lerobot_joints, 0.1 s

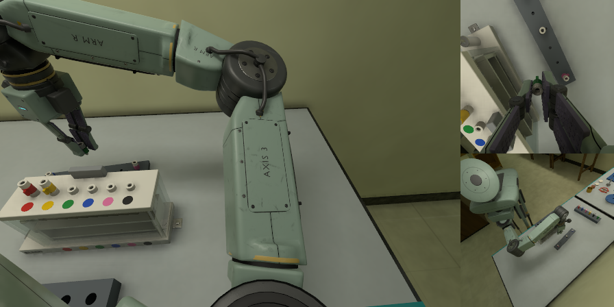R joints -20 113 -75 93 -66 103 22, 383 468 167, 0 1 -100, 99 12 0, 13. Torso joints 611. Base. Head 26 46. Camera 228 35 481, 62 30 -72, 44 -90 0
{"j1.pos": -20.3, "j2.pos": 112.7, "j3.pos": -74.5, "j4.pos": 92.6, "j5.pos": -66.3, "j6.pos": 102.7, "j7.pos": 21.9, "grip.pos": 11, "t1.pos": 610.7, "forward.pos": 0.0, "left.pos": 0.0, "turn_left.pos": 0.0, "pan.pos": 26.0, "tilt.pos": 46.0}

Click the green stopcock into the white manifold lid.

{"j1.pos": -20.7, "j2.pos": 111.7, "j3.pos": -69.0, "j4.pos": 93.6, "j5.pos": -65.7, "j6.pos": 108.0, "j7.pos": 3.2, "grip.pos": 6, "t1.pos": 610.6, "forward.pos": -0.1, "left.pos": 0.1, "turn_left.pos": 0.0, "pan.pos": 26.0, "tilt.pos": 46.0}
